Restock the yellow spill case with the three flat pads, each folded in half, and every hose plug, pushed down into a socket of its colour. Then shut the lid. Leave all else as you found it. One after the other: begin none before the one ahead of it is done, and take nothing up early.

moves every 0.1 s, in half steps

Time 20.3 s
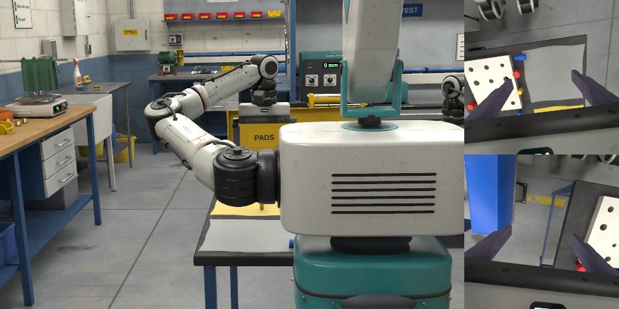C513 R648612617500600500400500504128e681572555 L523596607500600500400500503128e466554566

hold
B500500502
B500500507
B500500513
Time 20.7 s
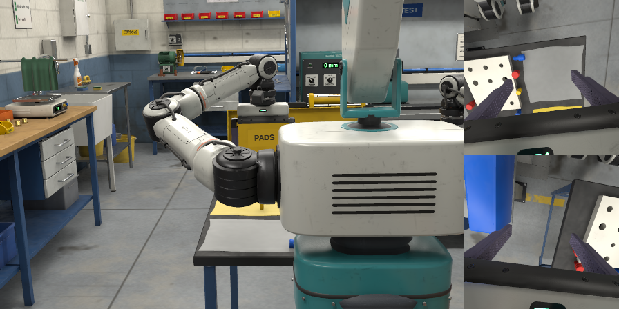C513 R647612618500600500400500502128e680572556 L522596607500600500400500502128e465554565

B500500520
B500500527
R498500500 L498500500 B500500534
B500500540
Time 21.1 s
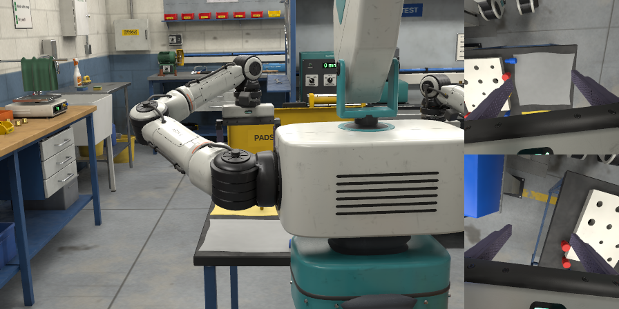C513 R634612625500600500400500493128e674572565 L511596602500600500400500493128e459554556

R498500502 B500500546
B500500551
B500500556
L498500498 B500500561
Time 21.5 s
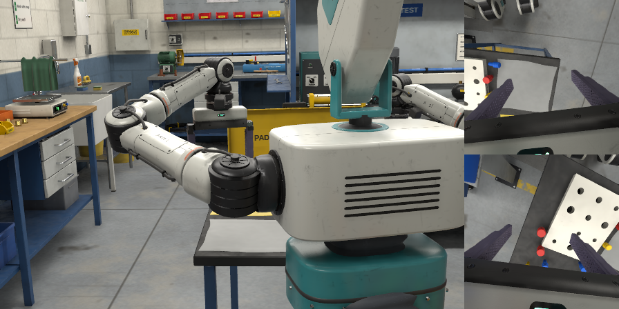C513 R611612634500600500403500477128e661572581 L493596591500600500403500477128e450554539

B500500565
R498500500 B500500569
B500500573
B500500576
